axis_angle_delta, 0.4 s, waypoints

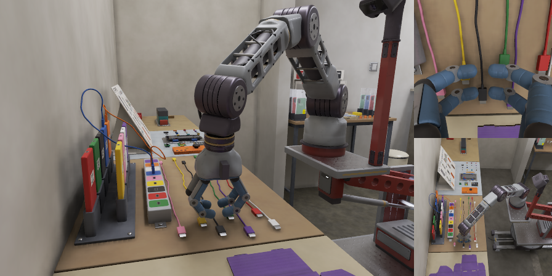R 855 420 23, 0 -11 -99, -100 1 0, 14, tips 18 -15 130, 18 15 130, -18 15 130, -18 -15 130. Base. Camera 1008 977 310, -23 -95 -21, -97 23 0

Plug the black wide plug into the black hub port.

position: 0.0 0.0 -1.9; gripper: 0.7; thumb: 0.0 0.3 -0.2; index: 0.0 -0.7 -0.3; middle: 0.0 -0.7 -0.3; ring: 0.0 0.7 -0.3
base: 0.0 0.0 0.0
